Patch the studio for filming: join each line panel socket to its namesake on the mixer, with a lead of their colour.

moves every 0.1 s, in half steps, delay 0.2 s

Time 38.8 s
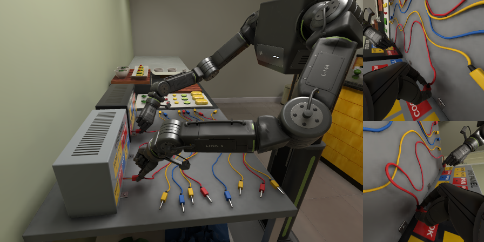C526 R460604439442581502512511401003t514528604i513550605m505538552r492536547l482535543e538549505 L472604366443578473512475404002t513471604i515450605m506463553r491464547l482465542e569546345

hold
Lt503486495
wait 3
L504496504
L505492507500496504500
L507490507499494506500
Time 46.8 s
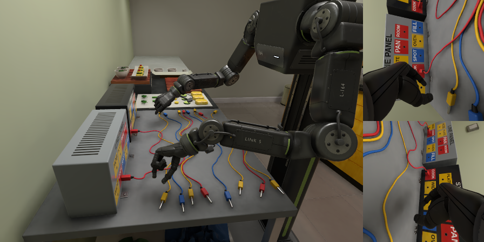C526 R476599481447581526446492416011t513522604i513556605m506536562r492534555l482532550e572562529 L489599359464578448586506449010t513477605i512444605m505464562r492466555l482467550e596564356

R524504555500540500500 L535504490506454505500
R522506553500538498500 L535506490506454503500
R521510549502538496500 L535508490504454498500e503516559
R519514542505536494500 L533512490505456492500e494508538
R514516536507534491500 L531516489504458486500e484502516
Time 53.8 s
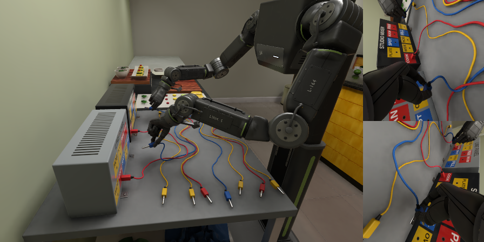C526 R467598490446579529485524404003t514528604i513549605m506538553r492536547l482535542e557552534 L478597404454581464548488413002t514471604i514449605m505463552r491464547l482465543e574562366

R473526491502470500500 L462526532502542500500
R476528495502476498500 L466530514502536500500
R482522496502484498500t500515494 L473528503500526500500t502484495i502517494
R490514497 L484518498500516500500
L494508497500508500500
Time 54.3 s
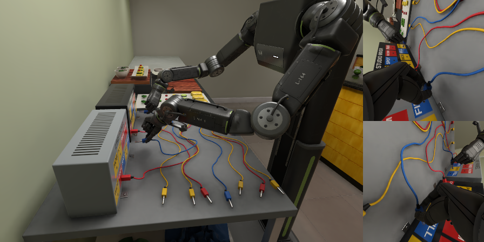C526 R460602487441579515508524403002t514528604i513550606m506538553r492536547l482535542e550550530 L469601415445581481519490402002t515470604i514449605m506463552r491464547l482465543e562556368

R502500498500498500500
R502498500
hold
hold
hold
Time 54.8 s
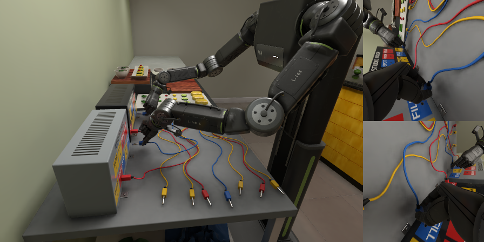C526 R459604487441580513512525404003t514528604i513549605m506538553r492536547l482535542e548549528 L467603415444581485512490401002t515470604i514449606m506463552r491464547l482465543e559554369

R498498500500494498500 L498500498500504504500
R494498499500488498500 L494502495499508508500
R492498499500488498500 L491502493499508510500t501484494
R490498499500490500500 L491502493
R490498499 L489500495500504504500
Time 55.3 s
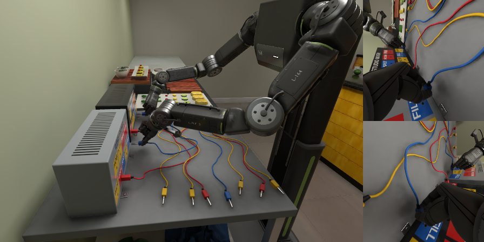C526 R458604487441580511516525404003t514528604i513549605m506538553r492536547l482535542e547549527 L466604415442580486509490401002t515470604i514449606m506463552r491464547l482465543e559554369

R488498499t500515495i503484493 L488498497
R488496497 L488498499
R490498497 L490498499
R494498497 L494498499
hold
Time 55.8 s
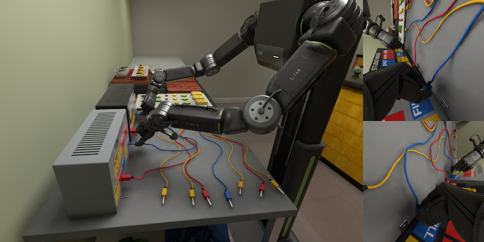C526 R455604487441580509519524405003t514528604i514549605m506538553r492536547l482535542e544548525 L463604414439579487507490401002t514470604i514449606m506463552r491464547l482465543e557553369

L500498498
hold
hold
hold
hold
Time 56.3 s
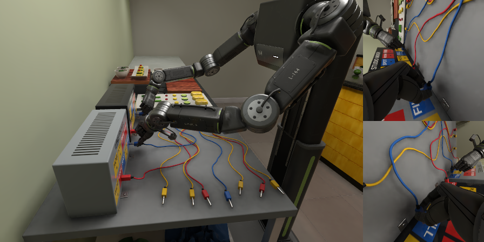C526 R454604487441580509519525405003t514528604i514549605m506538553r492536547l482535542e543547524 L462604414440579487507490401002t514470604i513449606m506463552r491464547l482465543e557552370

R500498498
Lt500485494
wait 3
R498496498t500519493i502482492 L498498500t501481492i503520491
R494496497t501525489i504477488 L492498499t502476489i505525488
R490496497i502476488 L488498497t502475489i504526487
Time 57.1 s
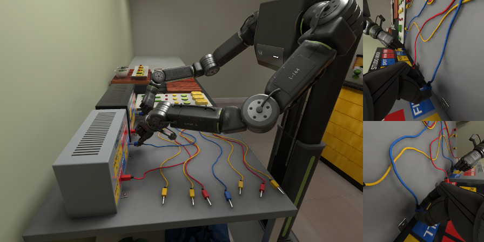C526 R454604487441580509519525405003t514528604i514549605m506538553r492536547l482535542e543547524 L462604414440579487507490401002t514470604i514449606m506463552r491464547l482465543e557552370

R489498495t500526489 L484498496
R483498494t501525489 L480498496
R478498496i505476488 L476498495t501475488
R476498495 L476498495
R474498495 L474498495
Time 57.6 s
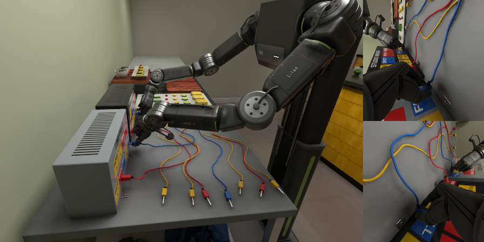C526 R452604486441580509519524405002t514528604i513549605m506538553r492536547l482535542e541546522 L460604413440579487507490401001t514470604i513450606m506463552r491464547l482465543e554551372

R472498497 L472500495
R470500497 L470500495
R474500495 L474500495
Rt498524489
hold
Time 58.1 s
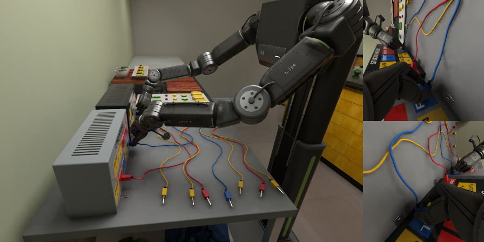C526 R449604486441580509519524405002t516528604i513549605m506538553r492536547l482535542e537544518 L457604413440579488507490401001t516470604i513450605m506463552r491464547l482465543e551548375

hold
R496500498t498519493i504481492 L494500497t500481492i504520491
R504500498t499507498i501493498 L504500498t500493498i501507498
R506498499t500499500i500501500 L506500499t500501500i500499500
R506496499 L506498499t500501500i500499500
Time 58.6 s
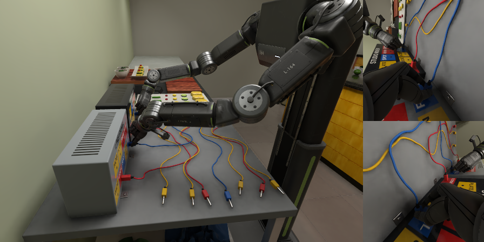C526 R449604486441580509519525405002t516528604i513549605m506538553r492536547l482535542e537544517 L457604413440579488507489401001t516470604i513450605m506463552r491464547l482465543e550548376

R508490501t501499500i500502500 L508492499t500501500i500498500
R514480502500502500500t500499500i500502500 L512486499t500502500i500498500
R524470505500506500500t500497500i500504500 L521474496502496502500t499505500i499496500m500500502r500501501l500500501
R530464505498512502500 L527468493502494502500t498505500l501502502
R533470510494522503500 L534468482504486500500t498504500i500498500m500500504r500501505l500501503
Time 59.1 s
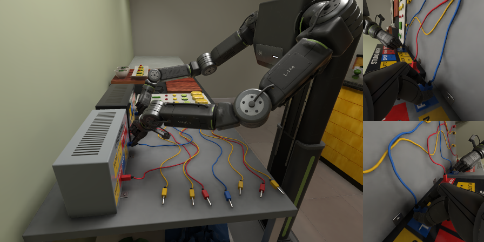C526 R449602486441580509519525405007t516525604i513552605m506538553r492536547l482535542e539545520 L457603413440579487507490401006t516473604i513446606m506463552r491464547l482465543e552550373

R529480511491534505500t498499500i499502500m500499504r500500501l500499503 L535476472506478501500t497501500m500502505r500501504l501502504
R526490515489542505500t497500500m500498506r500498505 L535486458508470501500m500501506l500501505
R525496515487546505500m500498506r500499504l501498505 L534494449510464503500r500502503
R523498515487546507500i500501500m500500503l500499502 L535498443510462503500m500499503r500501503
R523498515487548507500t499500500m500500502r500499503l500500501 L534498443510460503500m500500502
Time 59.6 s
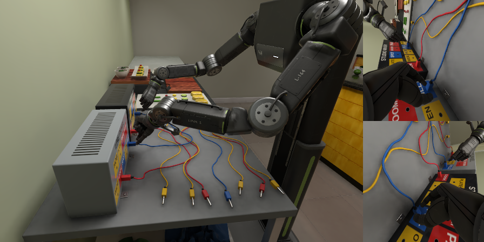C526 R455598489442580517498520402010t514523605i513555605m506536557r492535550l481534545e547548529 L464598408441579482521493402010t513477604i513444606m506464559r491466552l482468548e560553366

R522498517489548507500m500500502l500500501 L535500441510460503500l501500501
R524500517489550507500r500499503 L534500443508458503500m500500502r500499501
R524502517491550507500m499500502 L535502441506458503500
R522502517491550507500l500500501 L535504441504458502500
R522502517493550507500m500501501r500500501l500500501e544542463 L535504440504458502500r500500501
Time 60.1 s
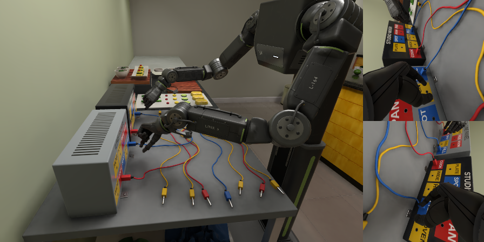C526 R460598493447579530464511407010t513523605i513556605m506535560r492533554l482533548e556553531 L471598396446579471548500412010t513477604i513444606m506464562r491467555l482468550e572559361

R522502517493550507500m500501501l500500501e541542454 L535504440504458502500
R522502517493550505500l501500501e540542448 L535504440504458502500
R522504517493550505500l501500501 L535504441504458502500
R522504517493550505500 L533504441504458502500
R522504517495550508500l500500501 L533504441504456502500
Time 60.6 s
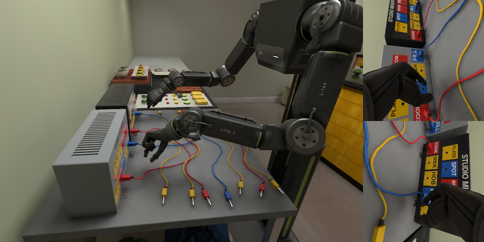C526 R464598497456579543434504425011t513522605i513556605m505536562r492533555l482533549e566562525 L478599383456580459571504430010t513477604i513444606m506464563r491466556l482468550e583564363

R522502519495550508500 L535504440502456502500
R522504519495550506500 L537506440502458500500
R522506519496550504500e514516445 L537508436502458498500
R524510519496550502500e504508464 L536512434500460496500
R524514521496548498500e496502481 L535516436501462492500
